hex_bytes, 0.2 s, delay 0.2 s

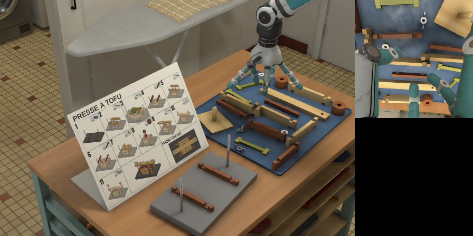R 278 912 1453, 0 100 0, 4 0 100, 57, tips 0 -44 147, 113 -37 129, 19 26 147, -19 26 147, -113 -37 129. Base. Camera 1086, 0 59 81, 100 1 0

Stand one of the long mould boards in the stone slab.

88E8848797F6814AACCE280085A8048008008007FE802806802802806800800800800800800
